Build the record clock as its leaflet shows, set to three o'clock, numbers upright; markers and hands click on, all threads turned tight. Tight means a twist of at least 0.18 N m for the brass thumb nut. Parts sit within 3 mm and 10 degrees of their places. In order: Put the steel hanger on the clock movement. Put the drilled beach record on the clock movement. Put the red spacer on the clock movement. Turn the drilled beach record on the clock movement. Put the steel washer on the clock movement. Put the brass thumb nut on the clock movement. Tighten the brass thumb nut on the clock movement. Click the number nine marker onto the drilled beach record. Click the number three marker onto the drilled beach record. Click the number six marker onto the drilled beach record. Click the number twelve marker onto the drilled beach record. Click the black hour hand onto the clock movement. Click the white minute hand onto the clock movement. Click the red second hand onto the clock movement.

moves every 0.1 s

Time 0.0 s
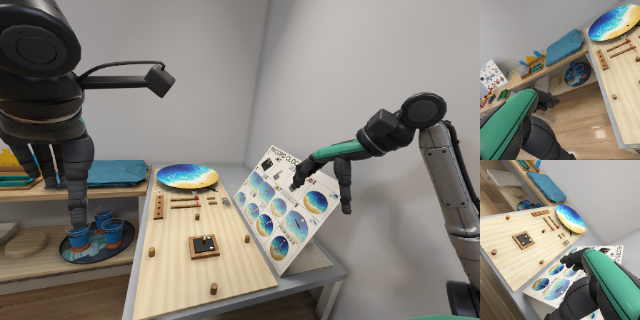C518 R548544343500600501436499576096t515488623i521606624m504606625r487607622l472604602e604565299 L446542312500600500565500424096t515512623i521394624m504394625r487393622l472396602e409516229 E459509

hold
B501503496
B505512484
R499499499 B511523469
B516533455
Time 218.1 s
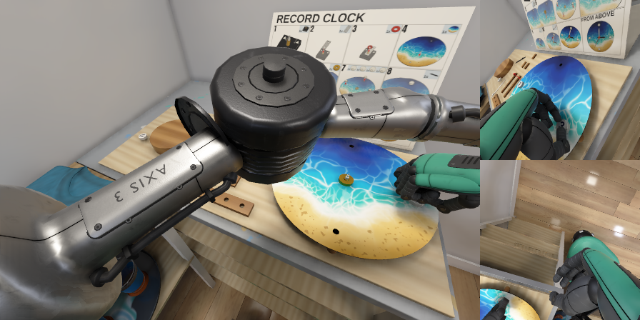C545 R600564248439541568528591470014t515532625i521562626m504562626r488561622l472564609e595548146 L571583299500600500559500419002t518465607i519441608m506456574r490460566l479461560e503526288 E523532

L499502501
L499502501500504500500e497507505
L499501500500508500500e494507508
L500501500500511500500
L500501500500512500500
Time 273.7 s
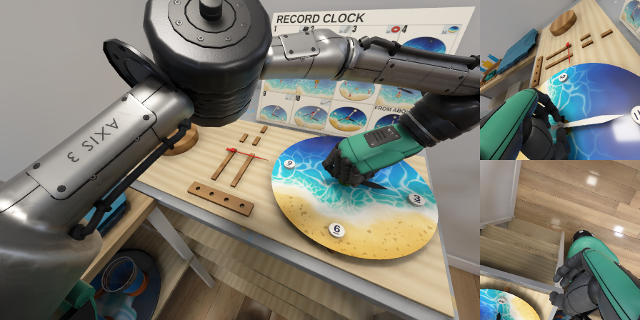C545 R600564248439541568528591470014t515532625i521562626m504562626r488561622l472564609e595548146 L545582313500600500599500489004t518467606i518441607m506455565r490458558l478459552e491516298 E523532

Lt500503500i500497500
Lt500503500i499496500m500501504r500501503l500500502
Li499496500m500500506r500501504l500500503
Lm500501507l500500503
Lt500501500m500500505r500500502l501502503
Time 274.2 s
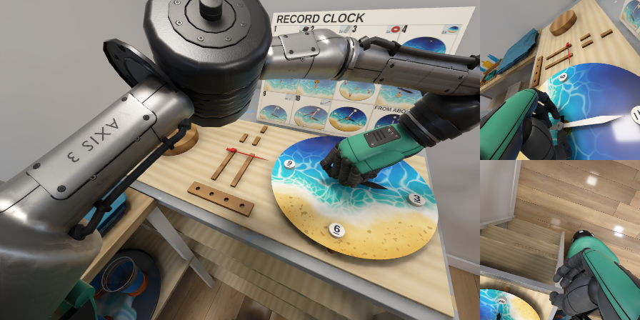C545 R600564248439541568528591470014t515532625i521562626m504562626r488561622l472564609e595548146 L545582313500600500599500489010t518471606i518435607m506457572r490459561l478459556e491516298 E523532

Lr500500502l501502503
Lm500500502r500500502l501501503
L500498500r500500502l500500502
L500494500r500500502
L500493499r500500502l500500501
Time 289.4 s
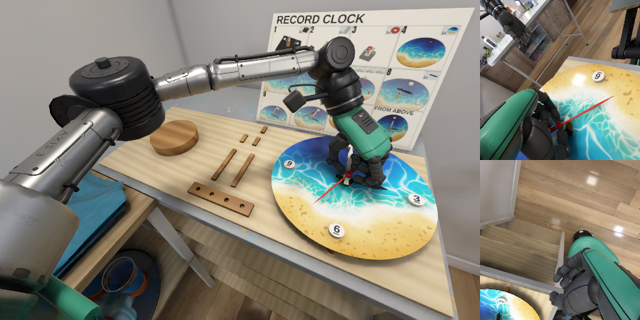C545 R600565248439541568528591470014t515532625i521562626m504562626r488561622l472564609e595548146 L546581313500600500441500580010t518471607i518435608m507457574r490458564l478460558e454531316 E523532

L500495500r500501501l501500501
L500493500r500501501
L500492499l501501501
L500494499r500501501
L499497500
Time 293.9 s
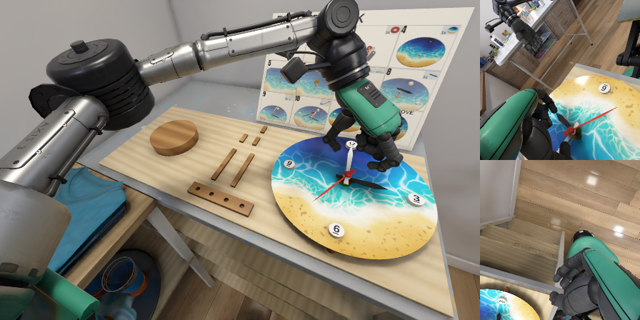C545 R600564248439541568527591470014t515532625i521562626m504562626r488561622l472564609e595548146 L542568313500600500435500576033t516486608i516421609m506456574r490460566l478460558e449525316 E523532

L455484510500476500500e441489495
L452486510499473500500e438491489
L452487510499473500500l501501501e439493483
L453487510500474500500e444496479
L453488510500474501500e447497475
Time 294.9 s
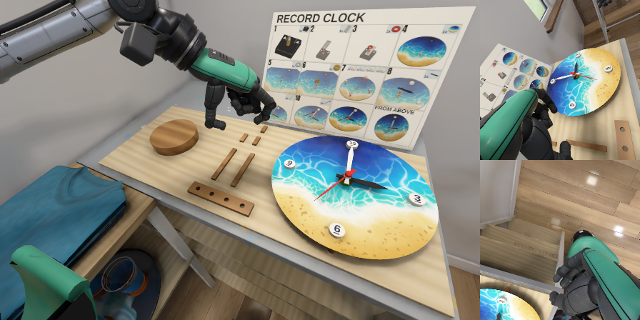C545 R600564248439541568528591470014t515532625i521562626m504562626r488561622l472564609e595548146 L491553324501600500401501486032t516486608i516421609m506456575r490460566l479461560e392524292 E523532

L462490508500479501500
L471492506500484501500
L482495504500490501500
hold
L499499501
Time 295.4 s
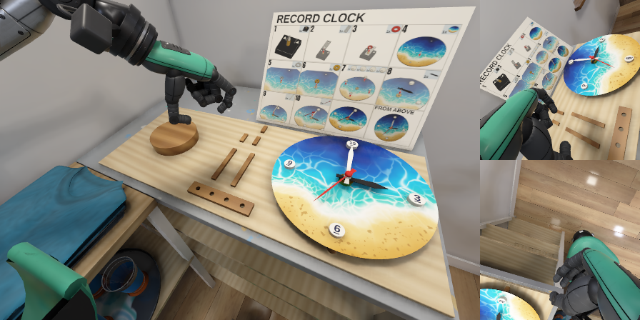C545 R600564248439541568528591470014t515532625i521562626m504562626r488561622l472564609e595548146 L478550327500600500408501461032t516486608i516421609m506456575r490460566l479461560e385528283 E523532

hold
hold
L500500500
hold
hold
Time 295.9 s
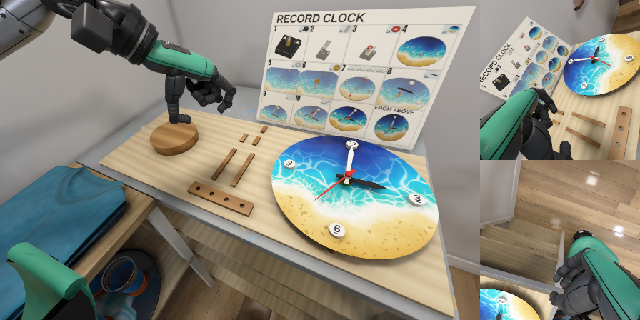C545 R600564248439541568528591470014t515532625i521562626m504562626r488561622l472564609e595548146 L478550327500600500408500461032t516486608i516421609m506456575r490460566l479461560e385528283 E523532

hold
hold
hold
hold
hold
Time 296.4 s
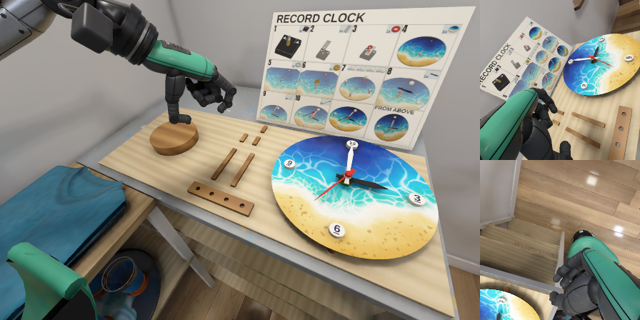C545 R600564248439541568528591470014t515532625i521562626m504562626r488561622l472564609e595548146 L478550327500600500408500461032t516486608i516421609m506456575r490460566l479461560e385528283 E523532

done
